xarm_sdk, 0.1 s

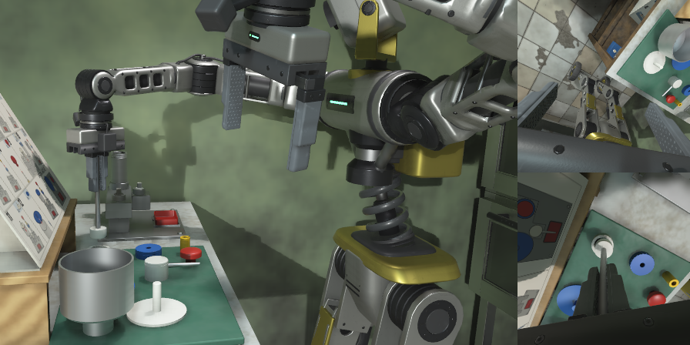R 556 -208 172, 0 0 -100, -79 -61 0, 9. L 380 375 350, 0 -25 -97, 34 -91 24, 110. Base. Camera 544 894 416, -29 -94 -19, -96 29 4
right.set_servo_cartesian([556.4, -208.1, 172.5, -179.8, 0.0, -52.1])
right.set_gripper_position(73)
left.set_servo_cartesian([380.2, 375.1, 349.6, 166.2, 5.2, 19.4])
left.set_gripper_position(850)
base.move(0.0, 0.0, 0.0)

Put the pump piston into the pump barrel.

right.set_servo_cartesian([550.1, -244.6, 206.2, -179.8, 0.0, -48.7])
right.set_gripper_position(0)
left.set_servo_cartesian([380.1, 374.6, 351.0, 166.2, 5.2, 19.4])
